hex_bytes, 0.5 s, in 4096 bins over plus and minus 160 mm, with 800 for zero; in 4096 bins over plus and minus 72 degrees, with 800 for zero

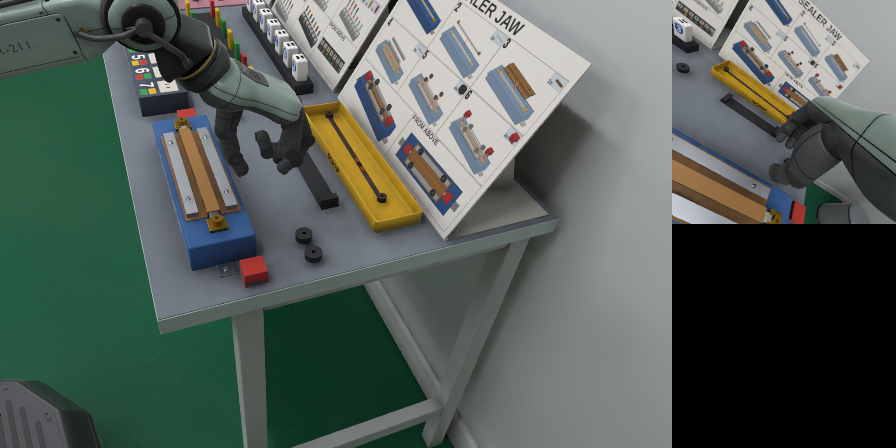R -70 456 613, 0 100 0, 93 0 36, 37, tips 20 27 149, 31 83 150, 8 83 150, -13 49 79. Base. Camera 1361, 5 68 73, 100 -7 0

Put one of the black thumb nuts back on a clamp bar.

63B90C80A8028057F0B958007FD7FF80080F8008007DC800800800800800800800
